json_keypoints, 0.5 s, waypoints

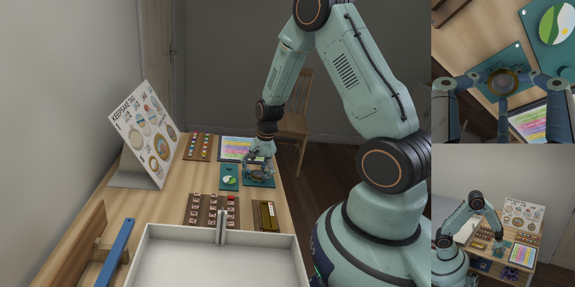R 201 -343 23, 0 -1 -100, 49 -87 1, 59, tips 0 -37 142, 32 19 142, -32 19 142. Base. Camera 359 504 601, 1 -88 -48, -100 -4 6
{"arm": {"points": [201.0, -341.9, 143.3, 182.1, -309.2, 22.8, 220.7, -377.6, 23.8], "thumb": [0.0, -37.2, 141.9], "index": [31.9, 18.9, 142.0], "middle": [-32.4, 18.8, 142.0]}, "base": [0.0, 0.0, 0.000]}

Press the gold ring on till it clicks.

{"arm": {"points": [201.4, -342.5, 145.2, 181.9, -308.8, 24.7, 221.7, -379.2, 25.7], "thumb": [0.0, -37.6, 140.1], "index": [32.2, 18.6, 138.9], "middle": [-32.2, 18.9, 139.0]}, "base": [0.0, -0.2, -0.001]}
